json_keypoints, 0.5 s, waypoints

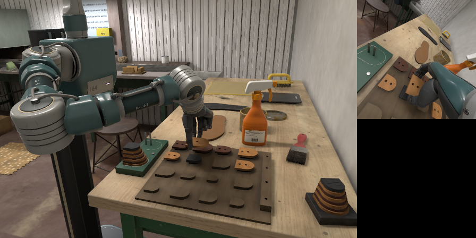R 493 -32 972, 1 -1 -100, -13 99 -1, 55, tips 15 12 124, 23 82 126, 6 82 125, -9 40 58, -21 40 53. Camera 781 -702 1314, -42 84 -35, 90 44 -3
{"arm": {"points": [491.6, -31.4, 1092.3, 498.0, -69.6, 972.7, 487.9, 5.1, 972.0], "thumb": [15.1, 11.8, 124.2], "index": [23.4, 82.0, 125.5], "middle": [6.2, 82.3, 124.8], "ring": [-9.5, 40.1, 57.9], "little": [-21.1, 39.8, 52.6]}}

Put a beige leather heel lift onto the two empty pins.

{"arm": {"points": [364.4, -22.9, 1113.7, 369.4, -53.2, 993.7, 361.0, 7.1, 993.6], "thumb": [16.0, 22.8, 123.3], "index": [22.9, 75.3, 125.2], "middle": [6.2, 76.8, 124.0], "ring": [-10.3, 42.1, 56.2], "little": [-20.9, 40.6, 51.7]}}
